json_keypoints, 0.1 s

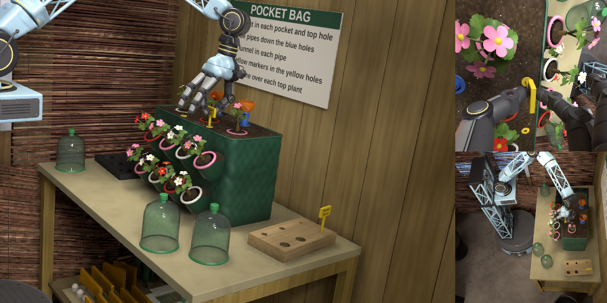R 609 -373 342, -15 7 -99, -98 11 15, 9, tips 0 -18 175, 30 95 176, 0 15 178, -30 95 176. Camera -540 -1615 682, 68 68 -27, 72 -68 11
{"arm": {"points": [627.0, -381.9, 460.5, 623.7, -374.7, 339.9, 595.2, -371.7, 344.4], "thumb": [0.0, -17.5, 174.9], "index": [30.3, 94.5, 176.2], "middle": [0.0, 14.8, 177.8], "ring": [-30.3, 94.8, 176.0]}}

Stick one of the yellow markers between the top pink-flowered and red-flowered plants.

{"arm": {"points": [627.1, -381.9, 461.0, 626.2, -375.0, 340.1, 592.9, -371.4, 345.2], "thumb": [0.0, -20.2, 174.9], "index": [30.3, 101.5, 172.7], "middle": [0.0, 16.4, 177.9], "ring": [-30.3, 101.6, 172.6]}}
